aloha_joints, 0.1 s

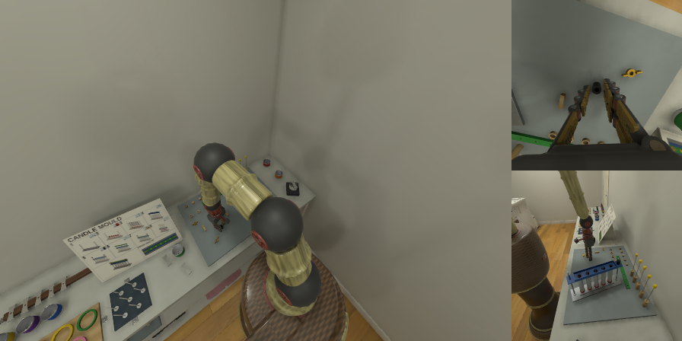R joints -7 27 48 91 -1 14 -11, 505 59 50, 0 0 -100, -33 95 0, 29. Torso joints 429. Base. Camera 41 146 1057, 52 -39 -76, -60 -80 0
[-0.124, 0.471, 0.830, 1.585, -0.013, 0.251, -0.195, 0.22, 0.429, 0.000, 0.000, 0.000]

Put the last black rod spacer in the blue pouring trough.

[-0.124, 0.474, 0.829, 1.582, -0.017, 0.253, -0.191, 0.11, 0.429, 0.000, 0.000, 0.000]
